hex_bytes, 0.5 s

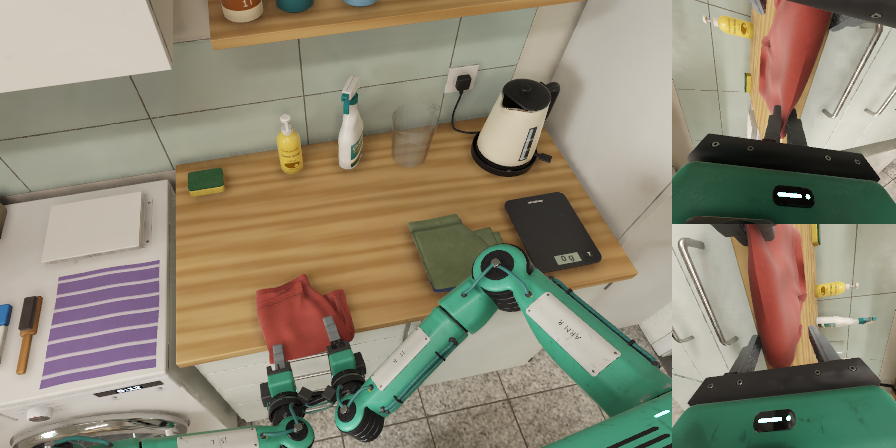R -29 971 367, -27 34 90, -8 -94 33, 70. L -140 970 326, -21 36 91, 9 93 -35, 9. Base. Camera 1871, -1 83 56, 100 2 0

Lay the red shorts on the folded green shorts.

8048058037E78007FDC00800800800800800800F57800800800
